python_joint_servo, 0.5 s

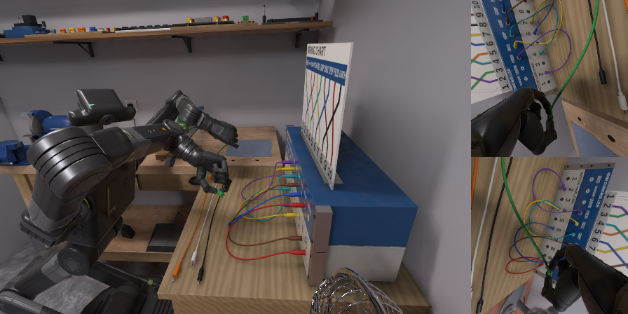R joints 152 23 -107 115 77 -89 27, 508 -122 146, 38 -73 -57, 80 57 -21, 1, tips 18 35 107, 20 56 109, 7 45 63, -10 43 55, -22 42 51. L joints 152 52 -110 125 70 -87 10, 507 275 145, 37 74 -57, -80 56 20, 1, tips 17 -35 106, 21 -57 108, 6 -45 63, -10 -43 56, -22 -42 50. Torso joints 136. Base. Camera 612 -694 513, -9 91 -41, 100 8 -4
right.servo_j([2.644, 0.410, -1.874, 2.012, 1.349, -1.549, 0.472])
right.gripper.move(0.001)
right.move_thumb(0.018, 0.035, 0.107)
right.move_index(0.020, 0.056, 0.109)
right.move_middle(0.007, 0.045, 0.063)
right.move_ring(-0.010, 0.043, 0.055)
right.move_little(-0.022, 0.042, 0.051)
left.servo_j([2.656, 0.904, -1.916, 2.180, 1.217, -1.514, 0.175])
left.gripper.move(0.001)
left.move_thumb(0.017, -0.035, 0.106)
left.move_index(0.021, -0.057, 0.108)
left.move_middle(0.006, -0.045, 0.063)
left.move_ring(-0.010, -0.043, 0.056)
left.move_little(-0.022, -0.042, 0.050)
torso.move(0.136)
base.move(0.000, 0.000, 0.000)

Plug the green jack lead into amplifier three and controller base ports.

right.servo_j([2.565, 0.297, -1.762, 1.855, 1.350, -1.354, 0.151])
right.gripper.move(0.000)
right.move_thumb(0.020, 0.050, 0.098)
right.move_index(0.022, 0.041, 0.099)
right.move_ring(-0.010, 0.043, 0.056)
right.move_little(-0.022, 0.041, 0.051)
left.servo_j([2.607, 1.033, -1.798, 2.086, 1.339, -1.339, -0.300])
left.gripper.move(0.000)
left.move_thumb(0.019, -0.043, 0.101)
left.move_index(0.020, -0.049, 0.103)
left.move_ring(-0.011, -0.043, 0.056)
left.move_little(-0.022, -0.042, 0.051)
